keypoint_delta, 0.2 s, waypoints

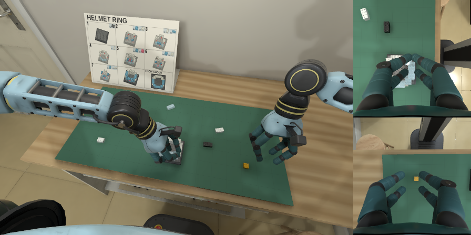R 252 425 186, -7 93 -36, -98 -1 19, 27, tips 19 -22 131, 19 21 131, -19 22 131, -19 -22 131. L -14 477 214, 46 88 -7, -17 1 -99, 0, tips 19 5 131, 19 -8 131, -19 -15 131, -19 13 131. Base. Head 10 53. Camera 1355, 0 80 59, 100 0 0

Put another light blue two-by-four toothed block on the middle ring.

R500500500505500499496500500t500500500i500500500m500501500r500500500 L503500499492503502492503502t500497499i500503499m500505498r500496498 B500500500 E501500
